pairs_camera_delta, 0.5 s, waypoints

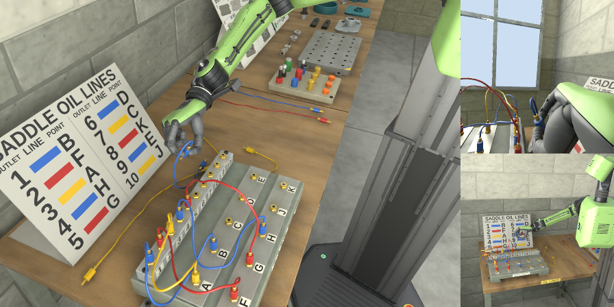R -97 12 773, 6 100 -1, -71 4 -70, 1, tips 17 36 105, 19 58 107, 7 45 63, -10 43 55. Base. Camera 706, 3 -76 -65

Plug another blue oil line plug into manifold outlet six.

position x=+1 y=+28 z=+11 rotation rx=-1.4 ry=+20.7 rz=+4.9 grip=-1 thumb thumb_x=+2 thumb_y=+7 thumb_z=-3 index index_x=+1 index_y=-7 index_z=-4 middle middle_x=+0 middle_y=+0 middle_z=-1 ring ring_x=+0 ring_y=-1 ring_z=+1 | base forward=+0 left=+0 turn_left=+0.0
